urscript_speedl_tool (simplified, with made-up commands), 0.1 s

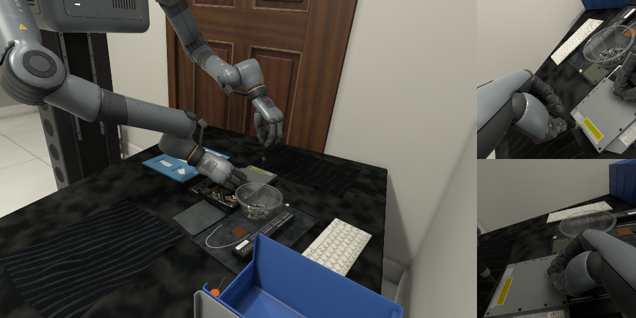R 36 427 749, 64 63 45, 58 -1 -82, 0, tips 17 43 122, 24 54 125, 6 44 71, -13 41 63. L 110 339 837, 4 100 2, -70 1 72, 8, tips 16 -34 123, 25 -58 124, 6 -59 124, -14 -43 56. Base. Camera 960, 3 44 90, 100 -7 0

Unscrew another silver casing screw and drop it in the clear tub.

right: speedl(in_tool([0.000, 0.000, 0.000, 0.00, 0.00, 0.00]), a=5)
right: rq_move(255)
right: set_thumb([0.000, 0.000, 0.000])
right: set_index([0.000, 0.000, 0.000])
right: set_middle([0.000, 0.000, 0.000])
right: set_ring([0.000, 0.000, 0.000])
left: speedl(in_tool([0.010, -0.007, 0.000, -0.04, -0.05, -2.09]), a=5)
left: rq_move(255)
left: set_thumb([0.000, 0.000, 0.000])
left: set_index([0.000, 0.000, 0.000])
left: set_middle([0.000, 0.000, 0.000])
left: set_ring([0.000, 0.000, 0.000])
set_base([0.000, 0.000, 0.00])
